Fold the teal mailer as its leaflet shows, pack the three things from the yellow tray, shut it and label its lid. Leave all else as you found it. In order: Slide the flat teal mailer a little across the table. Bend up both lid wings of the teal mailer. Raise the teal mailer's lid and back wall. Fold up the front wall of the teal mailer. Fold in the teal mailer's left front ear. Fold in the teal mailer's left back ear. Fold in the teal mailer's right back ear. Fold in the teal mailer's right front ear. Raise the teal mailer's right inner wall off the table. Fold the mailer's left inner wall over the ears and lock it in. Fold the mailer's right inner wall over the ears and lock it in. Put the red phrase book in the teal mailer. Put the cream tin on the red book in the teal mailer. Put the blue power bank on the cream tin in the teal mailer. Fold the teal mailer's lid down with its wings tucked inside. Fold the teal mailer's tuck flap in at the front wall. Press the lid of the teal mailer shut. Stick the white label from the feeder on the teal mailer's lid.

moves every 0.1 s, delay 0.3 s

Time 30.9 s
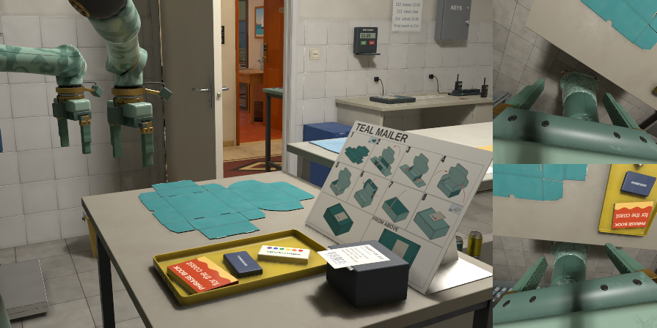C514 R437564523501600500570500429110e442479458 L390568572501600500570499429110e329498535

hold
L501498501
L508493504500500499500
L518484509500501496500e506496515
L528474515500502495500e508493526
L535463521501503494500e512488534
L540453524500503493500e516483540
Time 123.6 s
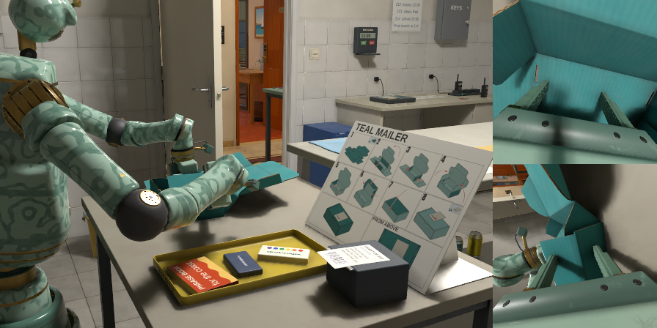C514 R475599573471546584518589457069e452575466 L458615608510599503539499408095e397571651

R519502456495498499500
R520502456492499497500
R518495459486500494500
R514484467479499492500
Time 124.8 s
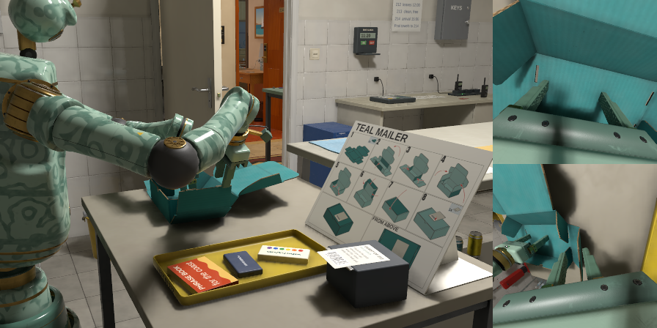C514 R484586563481594527550533420030e470551482 L458615608510599504539499408095e397571651

R504514513494497502500
R501506504
hold
hold
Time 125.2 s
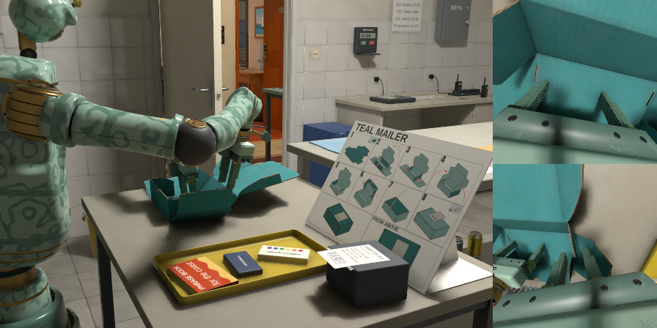C514 R487594574478597507558519421030e473549504 L458615608510599503539499408095e397571651

hold
hold
R498511501500500501500
R496521502500500502500
R495525503500499502500
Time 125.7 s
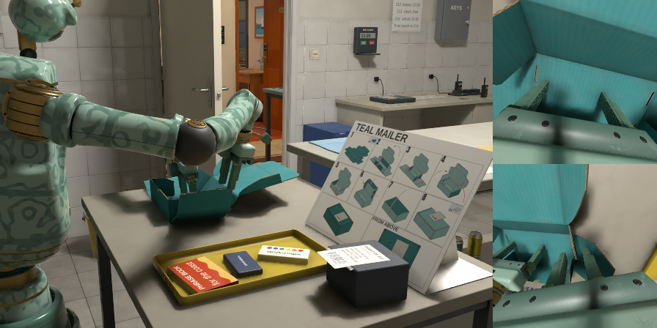C514 R486594574478597507558519421030e473550503 L458615608510599503539499408095e397571651

R496523503
R497514502500500501500
R499505500
hold
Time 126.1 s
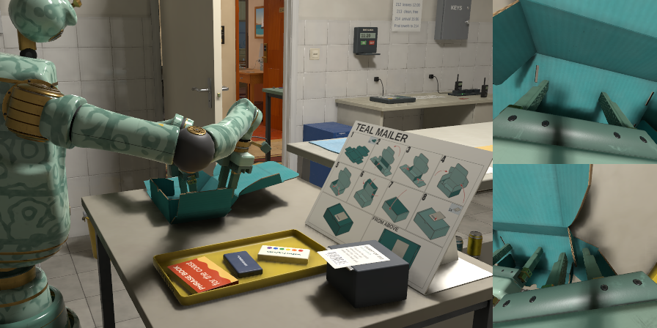C514 R485603575476597507558520421030e471555505 L458615608510599503539499408095e397571651

R500500500500500500470
hold
hold
hold
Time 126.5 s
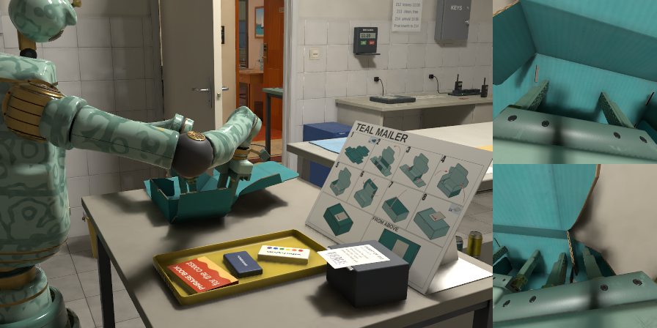C514 R484605575475597507558521421030e471556504 L458615608510599504539499408095e397571651

hold
hold
L500492501501500501460
L500474501501500501460
L501454501500500500460
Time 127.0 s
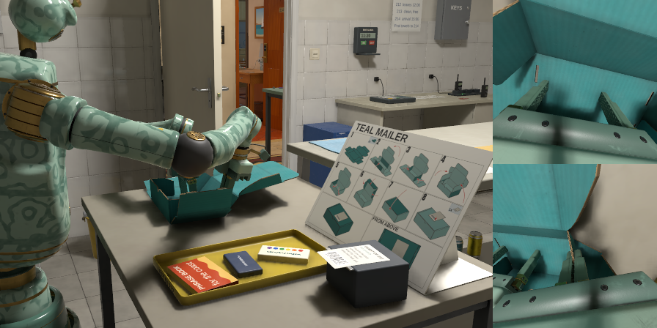C514 R484605575475597507558521421002e471556504 L458615608510599503539499408095e397571651

R500501500 L499446504500500500460
L491455521499500501460
L483471541499500502481e480481531
L477486556499500503500e468493536
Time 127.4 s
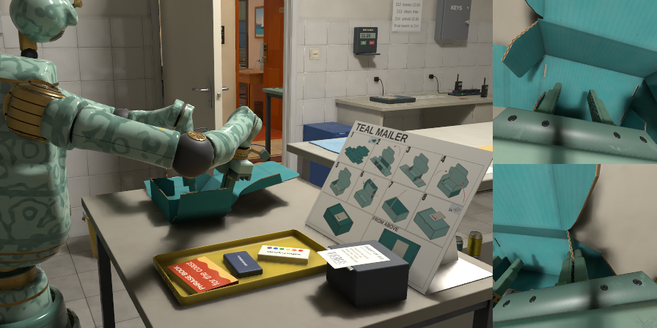C514 R484605575475597507558521421002e471556505 L458599609510599504539500408019e401560655

L474496561499501504500e461498536
L473503563499501504500e458502532
L474507563499500504500e458505526
L477517559499500504500e461512518
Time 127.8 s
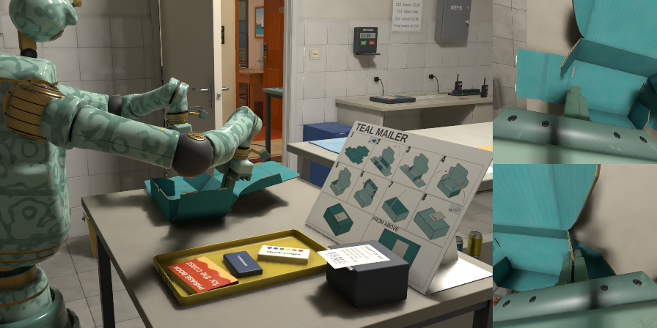C514 R484605576475597507558521421002e471556505 L449591630507600502538500408000e388555669

L481528553499500503500
L485535544500500503500
R499502499 L489538533501500503500
L494536517502500502500
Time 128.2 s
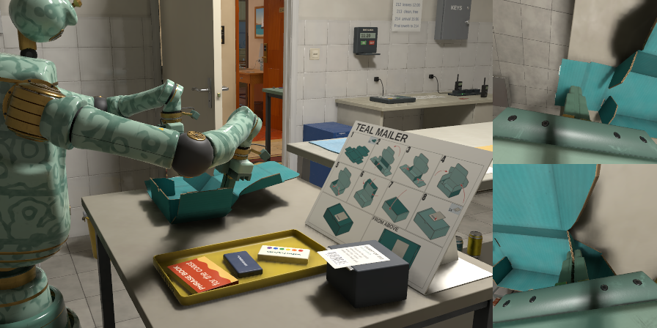C514 R484605576475597507558521421002e471556505 L440599655502600500538499407000e372559677

L498530505503500501500
L500517499
L500505499
hold
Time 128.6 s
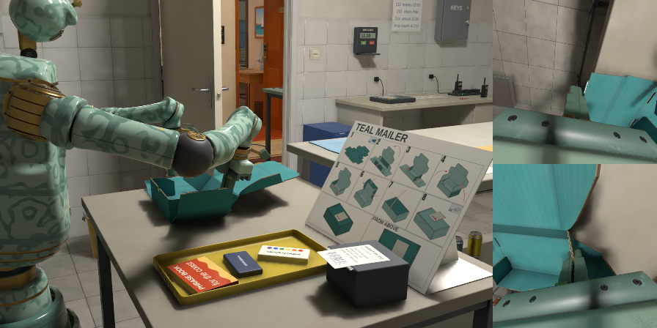C514 R484605575475597507558521421002e471556504 L437614664499600502538502407000e367567676

hold
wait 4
R500502500 L502499495
L505497491
L505490491
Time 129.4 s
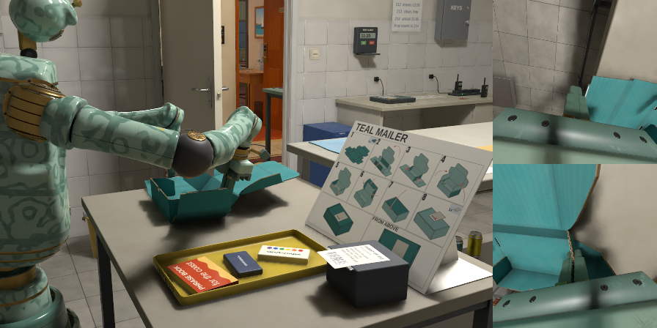C514 R484605575475597507558521421002e471556504 L437615664499600503538503407000e367568676

L504482493
L503478491498500499500
L504477490496500498500e504492502
L505477487494500498500
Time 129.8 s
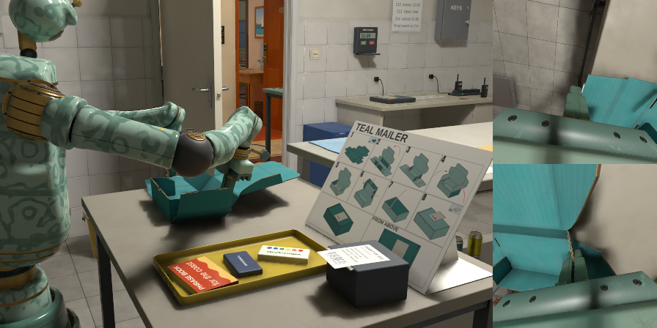C514 R485605575475597507558521421002e471556505 L438612661498600503538504408000e369565676

L506478485493500497515
L507479485490500496500
L506482486486500494520
L506488486482500493500
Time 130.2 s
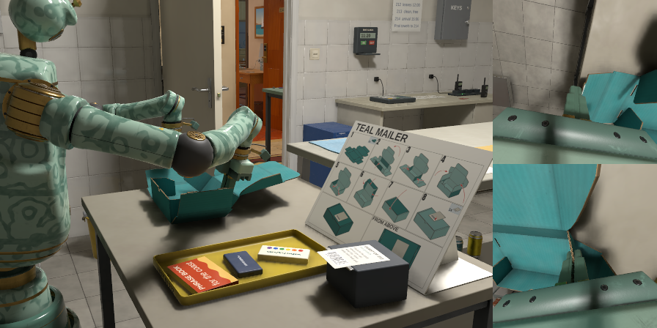C514 R485605575475597507558521421002e471556505 L440602657501600498538497408000e371561677

R499503501500500499500 L506494485478500492518
R499503502498503499500 L506498485476500490500e486522496
R498504502495506497500 L505501486475500489517e484526493
R496504503495508494500 L506505483473500489500e485528490
